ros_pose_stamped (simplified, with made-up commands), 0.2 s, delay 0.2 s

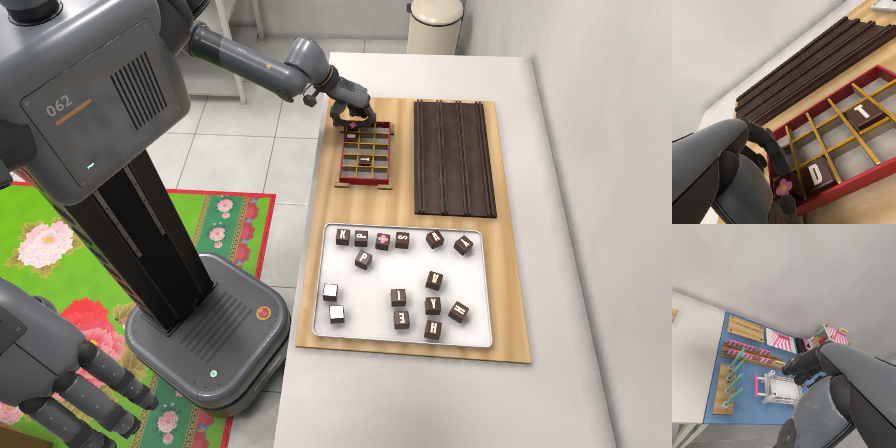R 461 -258 455, 1 -1 -100, 100 0 1, 96, tips 17 -13 122, 29 106 123, 6 107 125, -18 107 121. L 252 494 35, 0 0 -100, -78 -62 0, 11, tips 18 -26 108, 25 -64 110, 6 -44 67, -13 -41 60. Camera 731 -229 890, -34 44 -83, 82 57 -3
right_pose: {position: {x: 0.4611, y: -0.2578, z: 0.4555}, orientation: {x: 0.706, y: 0.708, z: 0.000, w: 0.004}}
right_gripper: {position: 0.0960}
right_thumb: {thumb_x: 0.0168, thumb_y: -0.0127, thumb_z: 0.1219}
right_index: {index_x: 0.0291, index_y: 0.1060, index_z: 0.1235}
right_middle: {middle_x: 0.0056, middle_y: 0.1070, middle_z: 0.1246}
right_ring: {ring_x: -0.0180, ring_y: 0.1068, ring_z: 0.1211}
left_pose: {position: {x: 0.2521, y: 0.4944, z: 0.0351}, orientation: {x: -0.901, y: 0.433, z: 0.001, w: 0.001}}
left_gripper: {position: 0.0112}
left_thumb: {thumb_x: 0.0177, thumb_y: -0.0262, thumb_z: 0.1082}
left_index: {index_x: 0.0255, index_y: -0.0641, index_z: 0.1099}
left_middle: {middle_x: 0.0056, middle_y: -0.0437, middle_z: 0.0672}
left_ring: {ring_x: -0.0133, ring_y: -0.0412, ring_z: 0.0601}

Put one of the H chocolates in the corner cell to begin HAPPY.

right_pose: {position: {x: 0.4614, y: -0.2587, z: 0.4553}, orientation: {x: 0.708, y: 0.707, z: 0.001, w: 0.003}}
left_pose: {position: {x: 0.2519, y: 0.4941, z: 0.0404}, orientation: {x: -0.901, y: 0.433, z: 0.001, w: 0.000}}
left_gripper: {position: 0.0217}
left_thumb: {thumb_x: 0.0177, thumb_y: -0.0199, thumb_z: 0.1076}
left_index: {index_x: 0.0266, index_y: -0.0728, index_z: 0.1093}
left_middle: {middle_x: 0.0056, middle_y: -0.0437, middle_z: 0.0712}
left_ring: {ring_x: -0.0133, ring_y: -0.0402, ring_z: 0.0641}
